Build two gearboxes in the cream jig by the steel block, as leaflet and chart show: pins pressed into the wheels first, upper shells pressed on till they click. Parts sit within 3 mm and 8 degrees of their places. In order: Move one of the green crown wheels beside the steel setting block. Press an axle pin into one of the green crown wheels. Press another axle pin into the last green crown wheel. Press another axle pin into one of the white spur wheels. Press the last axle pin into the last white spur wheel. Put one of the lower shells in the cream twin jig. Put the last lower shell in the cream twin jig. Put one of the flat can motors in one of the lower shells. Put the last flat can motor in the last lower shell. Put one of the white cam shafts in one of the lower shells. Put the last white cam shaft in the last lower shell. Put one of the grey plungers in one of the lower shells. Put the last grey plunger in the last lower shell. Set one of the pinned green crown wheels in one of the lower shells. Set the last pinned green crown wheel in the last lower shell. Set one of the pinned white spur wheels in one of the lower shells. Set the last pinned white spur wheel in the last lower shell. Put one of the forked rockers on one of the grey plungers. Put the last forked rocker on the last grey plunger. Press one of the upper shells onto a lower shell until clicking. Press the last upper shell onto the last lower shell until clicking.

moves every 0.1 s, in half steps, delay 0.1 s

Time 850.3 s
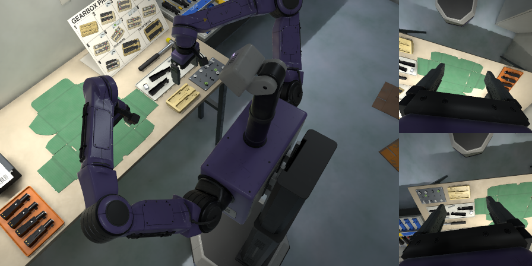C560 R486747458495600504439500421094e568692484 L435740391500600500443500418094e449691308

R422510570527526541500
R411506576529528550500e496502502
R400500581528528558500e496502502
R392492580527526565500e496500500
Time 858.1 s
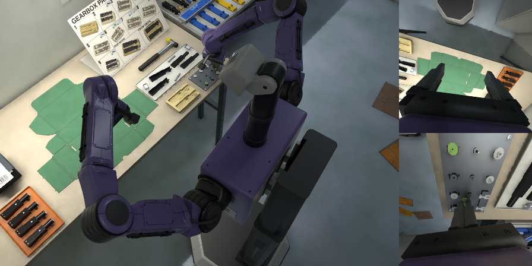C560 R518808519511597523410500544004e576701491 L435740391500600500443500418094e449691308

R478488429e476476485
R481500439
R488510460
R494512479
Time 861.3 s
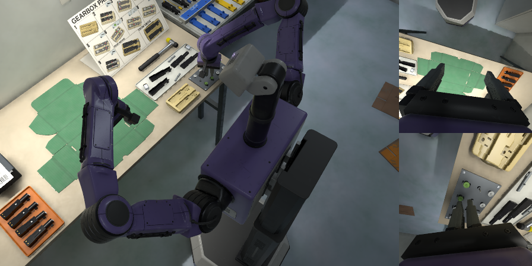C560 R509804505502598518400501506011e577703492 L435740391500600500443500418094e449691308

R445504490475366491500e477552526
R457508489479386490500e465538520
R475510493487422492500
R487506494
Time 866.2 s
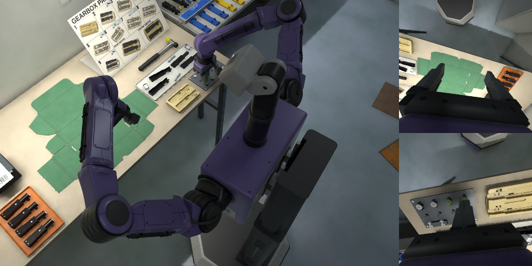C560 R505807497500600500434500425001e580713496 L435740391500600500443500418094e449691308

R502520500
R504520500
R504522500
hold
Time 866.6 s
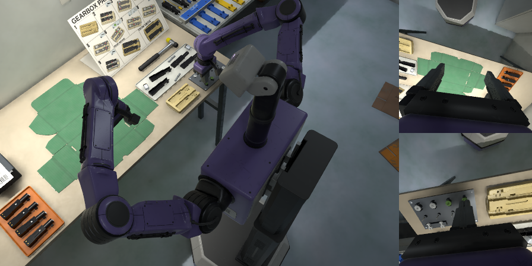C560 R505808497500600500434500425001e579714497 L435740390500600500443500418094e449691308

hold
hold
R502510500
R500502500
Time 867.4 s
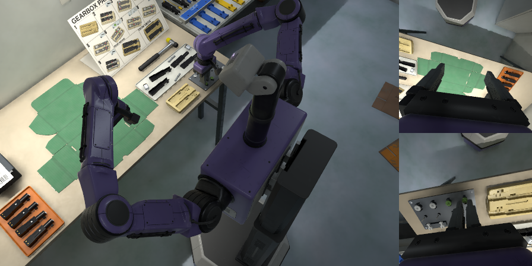C560 R505808498500600500434500425011e579713496 L435740391500600500443500418094e449691308

hold
hold
R500490500e508504501
R502482504
R501472528
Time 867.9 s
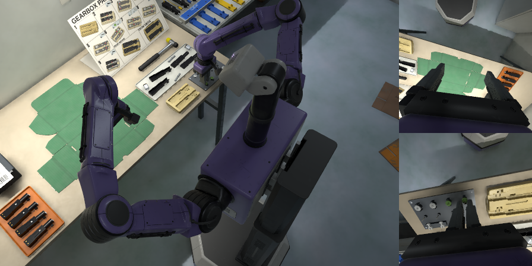C560 R505808497500600500434500425011e579713496 L435740391500600500443500418094e449691308

R502472557
R502484575
R502500575
R502508555
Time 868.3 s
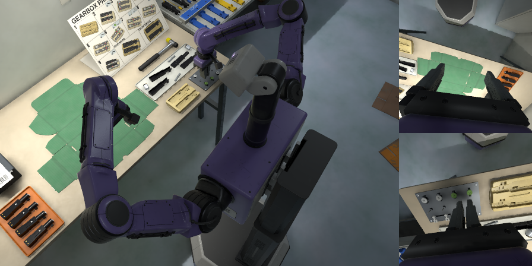C560 R505804504500600500434500425011e581714496 L435740391500600500443500418094e449691308

hold
hold
R500500504
hold
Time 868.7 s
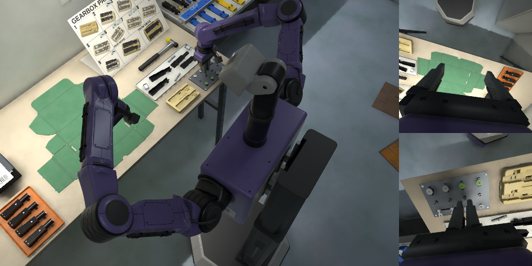C560 R505805510500600500434500425011e581715497 L435740391500600500443500418094e449691308

hold
R500512500
R500520500
R500522500
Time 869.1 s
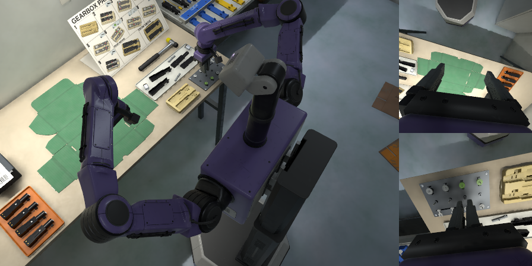C560 R505806511500600500434500425011e580715497 L435740391500600500443500418094e449691308

R500518500
R498514500e500510504
R500510500
R500508500
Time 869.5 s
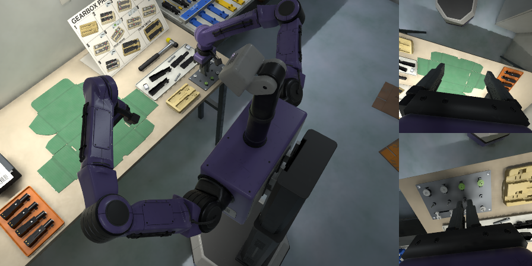C560 R505808511500600500434500425011e579716497 L435740391500600500443500418094e449691308

hold
hold
hold
R500500500500500500489
hold
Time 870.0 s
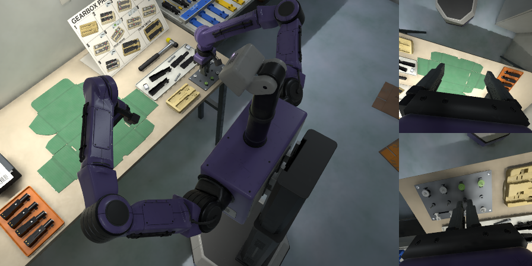C560 R505809511500600500434500425011e579717498 L435740391500600500443500418094e449691308

hold
hold
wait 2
R500490500
R502480496
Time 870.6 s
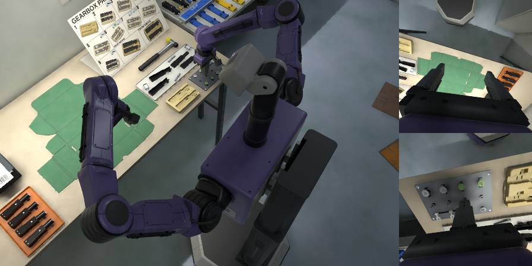C560 R505809511500600500434500425001e579717498 L435740391500600500443500418094e449691308

R514468487
R525462477
R534466470
R536474468
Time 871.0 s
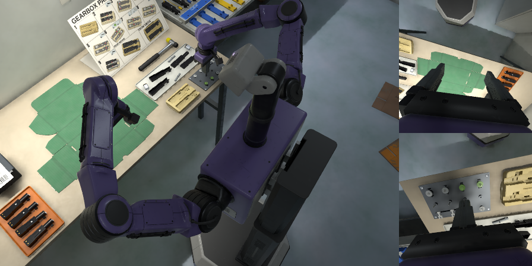C560 R507805509500600500434500425001e582716497 L435740391500600500443500418094e449691308

R527490475
R516500486
hold
R502504498
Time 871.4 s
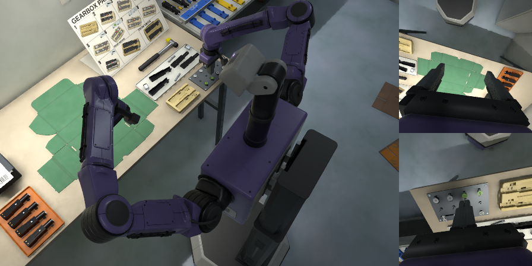C560 R511803505500600500434500425001e589717496 L435740391500600500443500418094e449691308

hold
hold
hold
R500504500
R500508500
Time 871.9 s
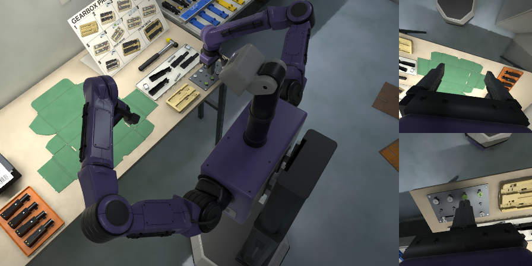C560 R512803505500600500434500425001e589717496 L435740391500600500443500418094e449691308

R500512500
R502512500
R502510500
R500510500
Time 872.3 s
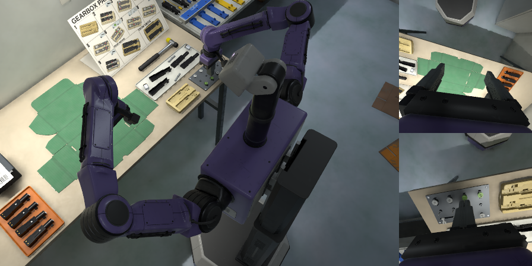C560 R512805505500600500434500425001e588717496 L435740391500600500443500418094e449691308

hold
hold
hold
hold
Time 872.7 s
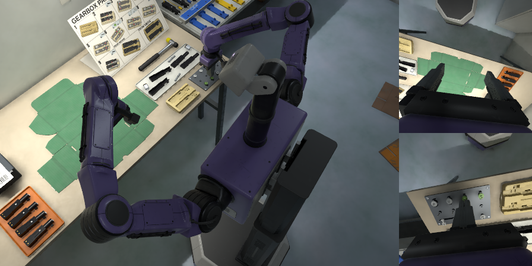C560 R512806505500600500434500425001e588717496 L435740391500600500443500418094e449691308

R502506500
R502512498e502510502
R502518500
R502518500
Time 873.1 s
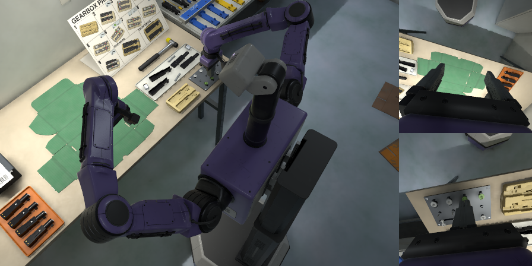C560 R512807505500600500434500425001e588717496 L435740391500600500443500418094e449691308

R502520500
R502520500
hold
R502520502
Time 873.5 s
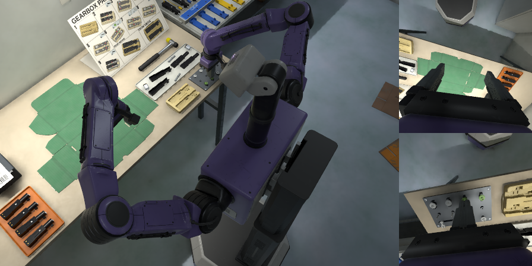C560 R512808505500600501434500425001e587718497 L435740390500600500443500418094e449691308

hold
hold
hold
R502510500
R500500500
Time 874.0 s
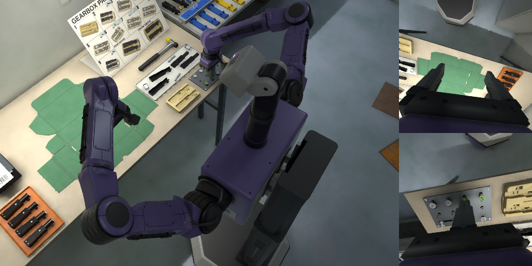C560 R512808505500600500434500425001e587718497 L435740390500600500443500418094e449691308

hold
R500498500500500500510
hold
hold
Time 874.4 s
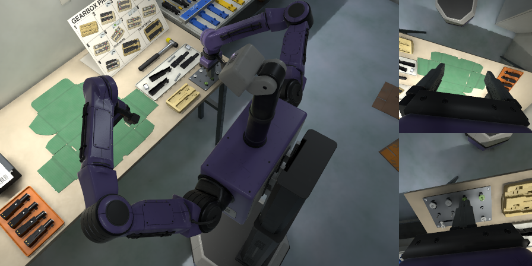C560 R512808505500600500434500425006e587718497 L435740391500600500443500418094e449691308

hold
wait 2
R500492500
R500482504
R501474528
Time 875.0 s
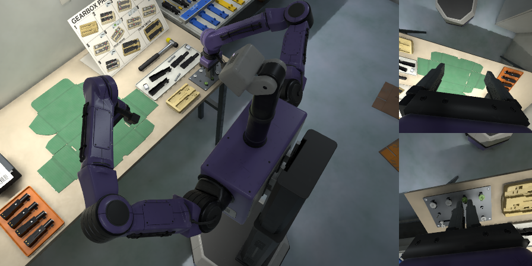C560 R512808505500600500434500425011e587718496 L435740391500600500443500418094e449691308

R502472555
R502486573e498510504
R502500575e493512505
R502508555e491510505
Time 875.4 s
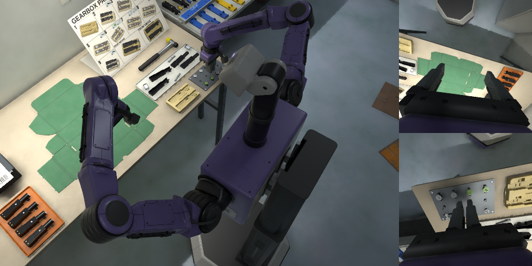C560 R512804511500600500434500425011e588717496 L435740391500600500443500418094e449691308

R500508532
hold
R500500504
hold
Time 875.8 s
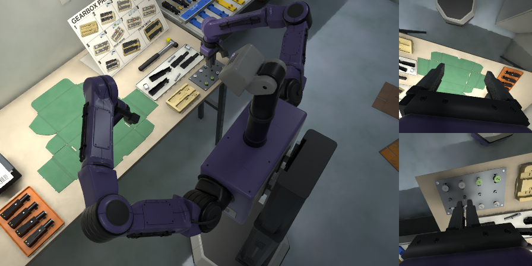C560 R512805518500600500434500425011e587719497 L435740391500600500443500418094e449691308

hold
R500510500
R500520500
R500524500
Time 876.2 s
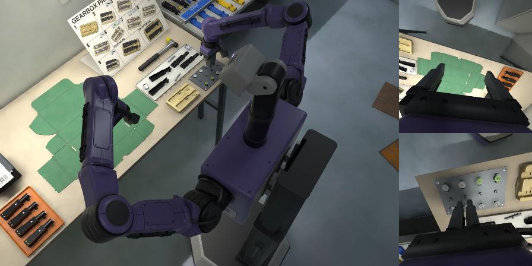C560 R512805518500600500434500425011e587719497 L435740391500600500443500418094e449691308

R500518500
R500514500500500502500
R502510500
hold
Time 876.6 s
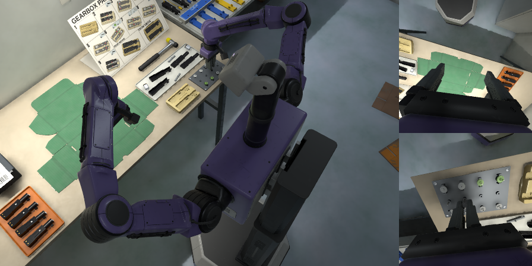C560 R512808518500600500434500425011e586719497 L435740391500600500443500418094e449691308

hold
hold
hold
R498500500500500500489
hold
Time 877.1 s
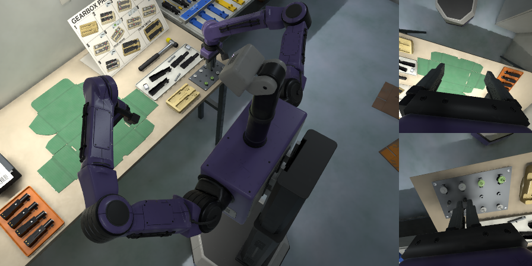C560 R512809518500600500434500425011e586720497 L435740391500600500443500418094e449691308

hold
R500500500
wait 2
R500492500
R502482498
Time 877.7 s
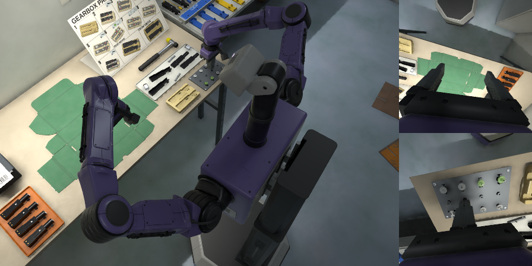C560 R512809518500600500434500425001e586720497 L435740391500600500443500418094e449691308

R513470489
R527462477
R536466468
R536476466e558530488
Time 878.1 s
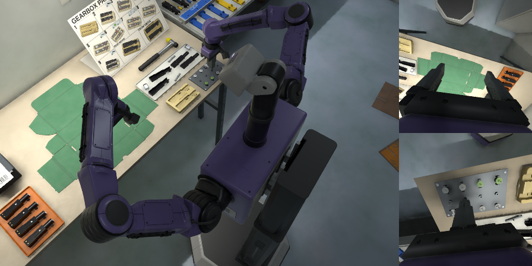C560 R513806517499600500434500425001e589720497 L435740391500600500443500418094e449691308

R527492475
R516502484
hold
R502504496
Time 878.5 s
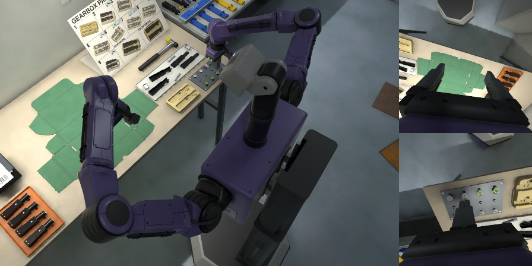C560 R518803513499600500434500425001e597724495 L435740391500600500443500418094e449691308

hold
hold
hold
R500504500
R500510502
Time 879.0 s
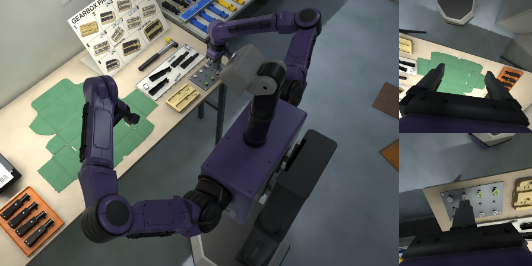C560 R518803512500600500434500425001e597724495 L435740391500600500443500418094e449691308

R500512500
R500512500
R500510500500502500500
R500510500
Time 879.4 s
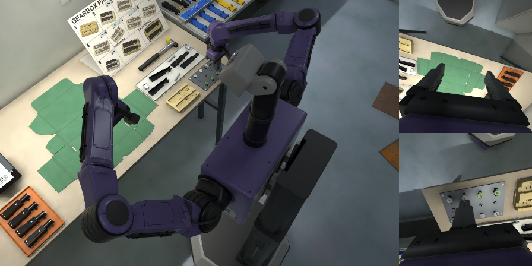C560 R518805513500600500434500425001e596724495 L435740391500600500443500418094e449691308

hold
hold
hold
hold
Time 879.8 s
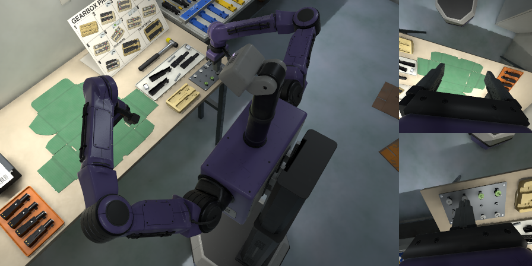C560 R518806513500600500434500425001e596724495 L435740391500600500443500418094e449691308

R500504500
R500508500
R500514500
R502516500
R502518500
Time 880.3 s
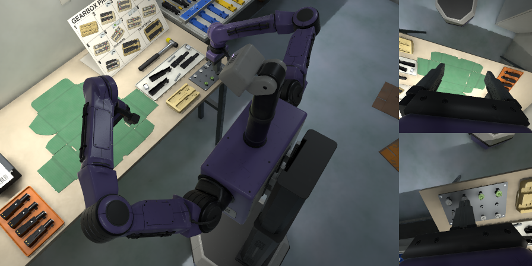C560 R518807513500600500434500425001e595724496 L435740391500600500443500418094e449691308

R504520500
hold
R504520502
hold
